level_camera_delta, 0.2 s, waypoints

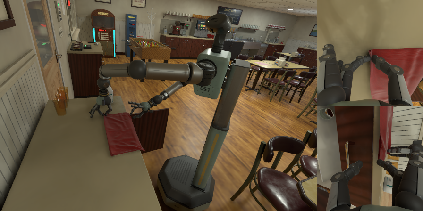R -119 686 1028, -75 34 -56, -27 -94 -20, 33, tips 0 -27 145, 23 98 133, 0 24 147, -23 102 129. L -312 643 935, -5 100 -1, 97 5 24, 0, tips 0 11 143, 23 -89 140, 0 -5 144, -23 -77 145. Camera 1562, 5 49 87, 99 -11 0

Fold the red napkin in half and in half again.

R498488492506510488495t500502499i500504496m500498499r500500500 L498500500500500500501t500477487i500500500m500533476r500500500
